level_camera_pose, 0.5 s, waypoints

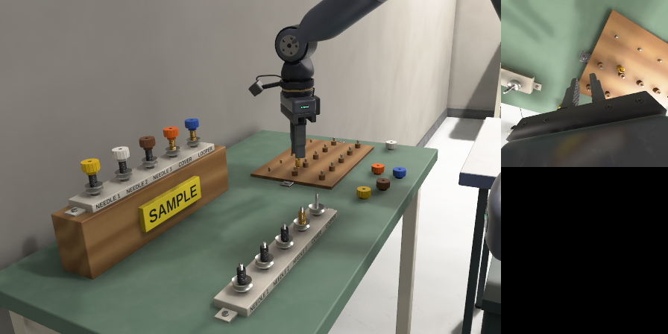R 85 329 983, 0 100 0, -18 0 98, 22. Base. Camera 410, -2 35 94, 100 5 0
R521582496500600500482500598022 B500500500

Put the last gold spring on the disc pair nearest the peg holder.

R523588516500600500470500595022
